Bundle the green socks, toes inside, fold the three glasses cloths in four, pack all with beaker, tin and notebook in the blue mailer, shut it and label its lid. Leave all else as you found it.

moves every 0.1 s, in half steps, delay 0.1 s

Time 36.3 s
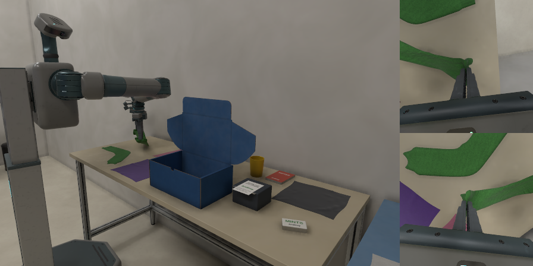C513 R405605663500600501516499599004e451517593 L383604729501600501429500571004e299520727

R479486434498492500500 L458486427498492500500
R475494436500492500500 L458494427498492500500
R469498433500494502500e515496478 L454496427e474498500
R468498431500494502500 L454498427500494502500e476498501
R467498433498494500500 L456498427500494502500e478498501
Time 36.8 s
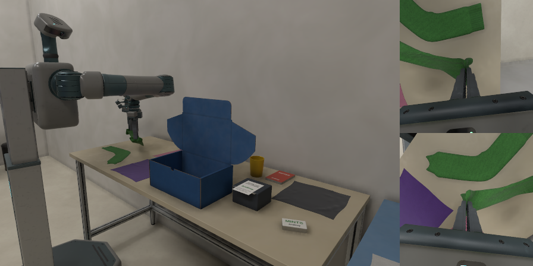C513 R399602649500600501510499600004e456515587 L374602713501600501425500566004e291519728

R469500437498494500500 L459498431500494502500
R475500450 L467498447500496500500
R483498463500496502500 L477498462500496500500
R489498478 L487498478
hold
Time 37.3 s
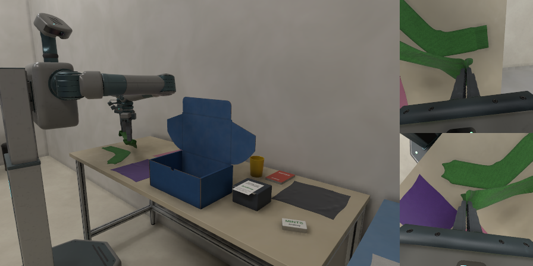C513 R394602638500600500506500600004e457515585 L367602701500600501422500563004e287519728

hold
hold
hold
hold
hold
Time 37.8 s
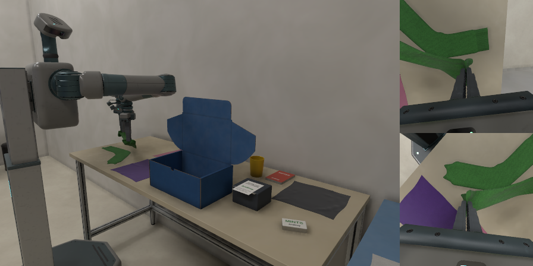C513 R393602637500600500505500600004e457515585 L366602700500600501422500563004e287520728

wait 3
R493504495 L493502495
R485508492 L485508490
R474516486 L472516486
R464522483 L464522483
R460530482 L460528482
R460534482 L460532482
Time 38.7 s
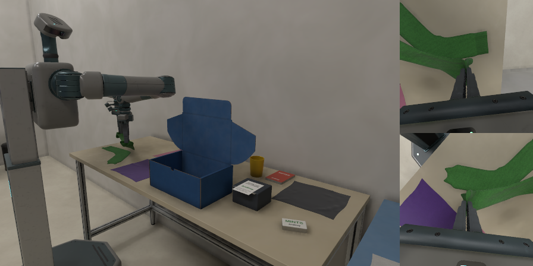C513 R389606635500600500505500600004e455519588 L361606698500600501422500563004e283522727

R464538483 L462538480
R466540483 L466540483
R466542483 L468542483
R468544483 L470542484
R470544484 L470544486e486516496
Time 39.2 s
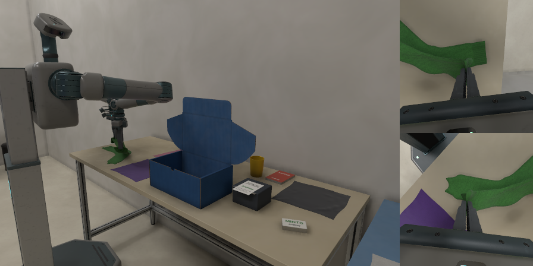C513 R381615632500600500505500600004e452527592 L354615695500600501422500563004e278526726

R474546486 L472544486e488514496
R476544486 L476544486
R479542489 L478542487
R483532490 L483532490
R489522492 L487522492
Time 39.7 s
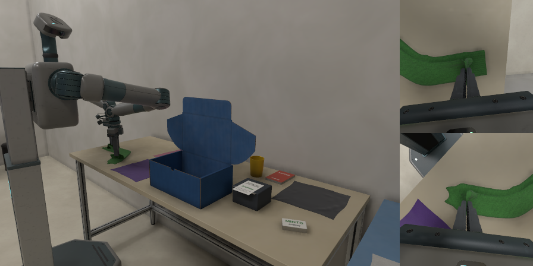C513 R375625630500600500505500600004e448535594 L348625692500600501422500563004e275530725

R493512495
hold
hold
R500498498
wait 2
R500500498 L498500498
R498502498 L498504498
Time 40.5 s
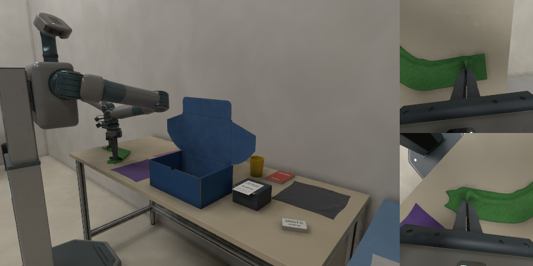C513 R374627629500600500505500600004e448537594 L347627692500600501422500563004e274530725

R499506496 L497506495
R497508495 L497508495
R497508495 L497508495
R497506495500500498505 L496508497500500500505
L496504497
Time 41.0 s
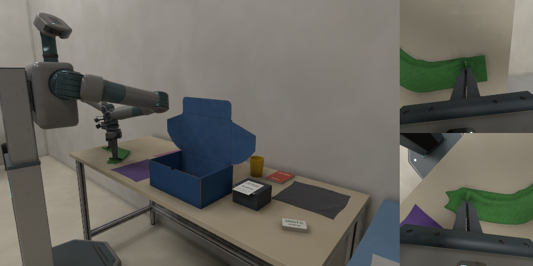C513 R373629629500600500505500600004e447538594 L346629692500600501422500563005e274531725

R497500493500500500511 L494500499500500500509
R497498492 L494498501
R498498488500500500509 L492498503500500500509
R500498486 L491498505
R500500484500500500509 L489498506500500500509
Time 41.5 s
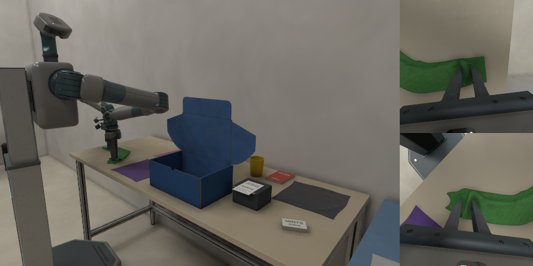C513 R373629628500600500505500600026e447539594 L345629692500600500422500563027e273531725

R500500484 L489498506
R498498484500500500508 L489498506500500500507
R498498484 L491498507
R500498486500500500503 L491498505500500500504
R500500488 L493498503
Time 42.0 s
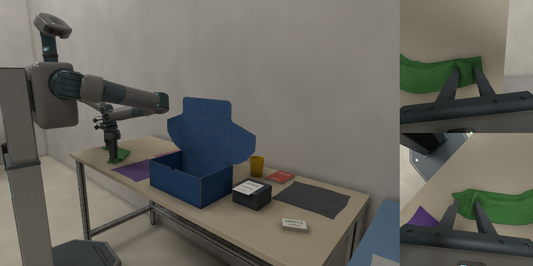C513 R373629625500600500506500600046e448539592 L343629694500600500422500563047e270530724

L496498501
hold
L498498500
hold
hold
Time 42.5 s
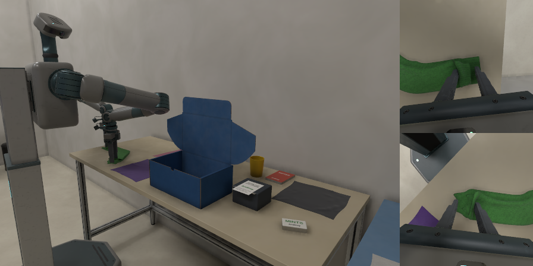C513 R373629624500600500505500600046e448539592 L342629695500600500422500563047e269530724

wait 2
R501500496 L500502498
R501502496 L500504498
R499506496 L500506498
R498506498 L498504498
R498506498 L498504498
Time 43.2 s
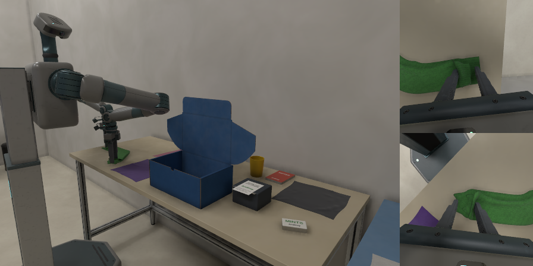C513 R373630623500600500505500600046e448540592 L342630695500600500422500563047e269530724

R500506498
hold
R500504498500500500496 L498504498502500502496
L501504496
R500504500498500500493 L503504496500500502494
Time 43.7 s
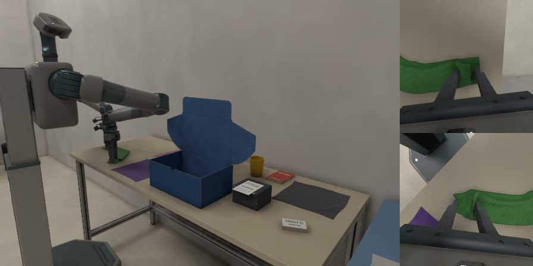C513 R373630624500600501506499600042e448540592 L342630695500600500422500563043e269531724

R500504500 L503504496500500500500
R500504502498500500496 L501502496500500500496
R500504502 L503502494
R500504502500500500495 L503504494502500502495
R502504502 L503504494
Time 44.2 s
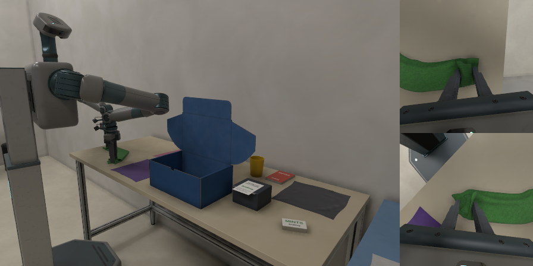C513 R373630625500600501506499600030e448540592 L343630694501600500423501563030e270531724

R502504502498500500497 L503504494502500500497
hold
R500504502498500500497 L503502494500500500497
R501504504 L503504494
R502504502500500500496 L503504494500500502496
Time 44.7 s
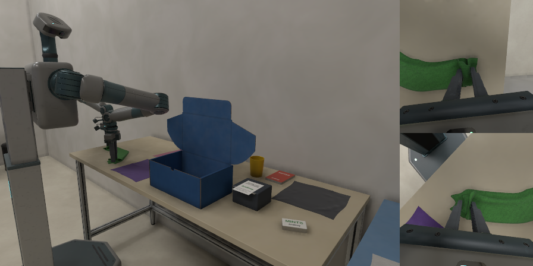C513 R373630626500600500505500600024e447540593 L344630694501600500422500563024e271531724

R501504504 L503504494
R500504502500500500496 L503504494500500502496
R501504504 L505504495
R500504502498500500497 L503504494502500500495
R501504504 L503504494
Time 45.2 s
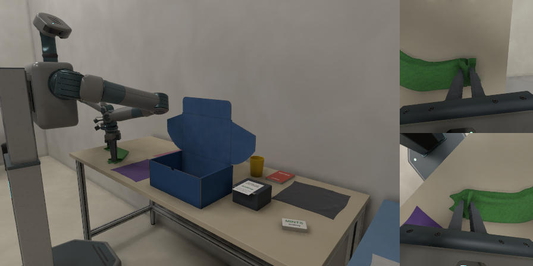C513 R373630627500600500505500600013e447540593 L345630693500600500422500563013e272532724

R502504502500500500497 L503504494500500500497
R501504504 L503504494
R500504502500500500495 L503502494500500502495
R500504502500500500495 L503504494500500500495
hold
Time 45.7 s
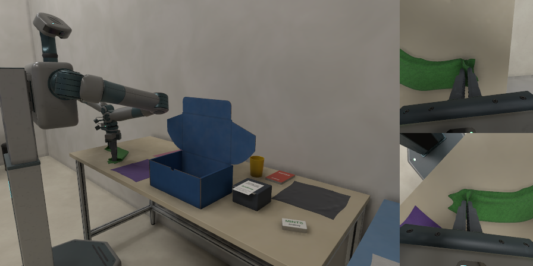C513 R373630628500600500505500600004e447539593 L345630692500600500422500563008e273532725

L500504498500500500500
hold
R500504498500500500490
L498502498
hold
L500504498
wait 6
R500498498500500500510
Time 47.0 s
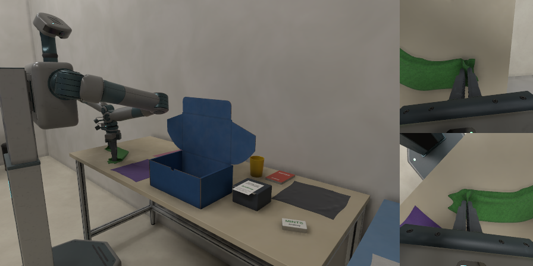C513 R373630628500600501505499600004e447539593 L346630692500600500422500563008e273532725

R500498498500500500520
R500496500
R500494498502500500518
R503494496504500501500
R503498494506502501500
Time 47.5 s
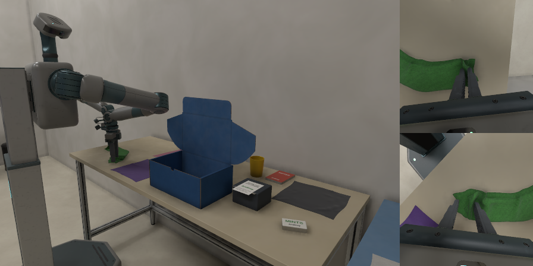C513 R373629628500600501505499600042e448539593 L346630692500600500422500563008e273532725

R503504496
R501506496
R500504498502500500500
R500502498
hold
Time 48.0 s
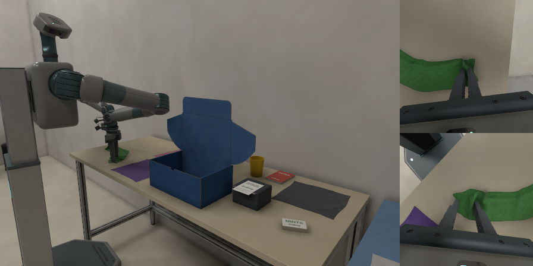C513 R374630627500600504506496600041e448540592 L346630692500600500422500563008e273532725

hold
R500502498
R500504498
hold
R500506498
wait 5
R500506498
R500506498500500500497
R500506500
R500506500498500500497
